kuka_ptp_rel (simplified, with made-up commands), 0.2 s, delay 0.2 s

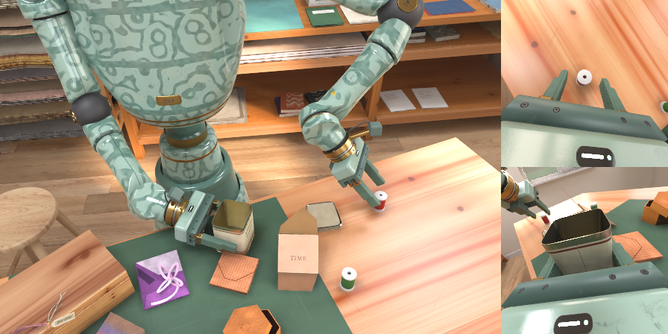R joints 15 -5 -32 64 -97 42 -111, 431 141 39, 35 92 -18, 93 -36 -1, 76. L joints 52 67 -95 114 51 -103 -13, 361 457 53, 28 60 -75, 91 -42 0, 60. Torso joints 378. Camera 1002 176 727, -75 0 -67, 6 100 -6

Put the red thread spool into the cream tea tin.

R: GRIP(65.5)
L: PTP_REL {A1 -0.07, A2 -0.02, A3 -0.04, A4 -0.21, A5 -0.18, A6 0.28, A7 -0.10}
